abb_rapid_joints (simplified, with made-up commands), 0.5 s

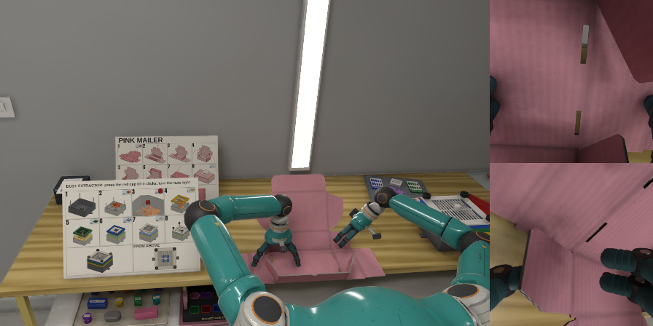R joints 91 64 -52 88 102 -72 -94, 597 -143 38, 7 51 -86, -70 64 32, 46, tips 0 -33 130, 12 31 130, -12 31 131. L joints 125 54 -96 94 102 -74 -26, 542 99 16, 0 -1 -100, 1 100 -1, 126, tips 0 76 145, 12 -74 147, -12 -75 146. Torso joints 344. Base. Camera -447 344 944, 87 -11 -48, -11 -99 3
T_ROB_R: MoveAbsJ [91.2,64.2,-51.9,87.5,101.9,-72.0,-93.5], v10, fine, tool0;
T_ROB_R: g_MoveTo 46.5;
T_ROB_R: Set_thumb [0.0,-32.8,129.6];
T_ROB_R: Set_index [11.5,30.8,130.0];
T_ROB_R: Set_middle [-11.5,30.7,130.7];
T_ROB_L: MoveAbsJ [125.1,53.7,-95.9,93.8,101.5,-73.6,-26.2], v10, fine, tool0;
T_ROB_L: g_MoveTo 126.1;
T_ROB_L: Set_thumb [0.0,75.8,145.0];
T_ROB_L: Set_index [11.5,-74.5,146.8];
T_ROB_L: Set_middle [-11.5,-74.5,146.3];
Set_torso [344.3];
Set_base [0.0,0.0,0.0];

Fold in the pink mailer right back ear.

T_ROB_R: MoveAbsJ [102.3,59.6,-60.5,93.6,94.6,-77.8,-45.7], v150, fine, tool0;
T_ROB_R: g_MoveTo 46.3;
T_ROB_R: Set_thumb [0.0,-32.5,129.6];
T_ROB_R: Set_index [11.5,31.1,130.1];
T_ROB_R: Set_middle [-11.5,30.8,130.5];
T_ROB_L: MoveAbsJ [124.5,53.1,-96.4,93.4,101.1,-73.1,-26.1], v20, fine, tool0;
T_ROB_L: g_MoveTo 117.6;
T_ROB_L: Set_thumb [0.0,63.7,149.6];
T_ROB_L: Set_index [11.5,-70.3,147.9];
T_ROB_L: Set_middle [-11.5,-67.5,149.3];
Set_torso [343.2];
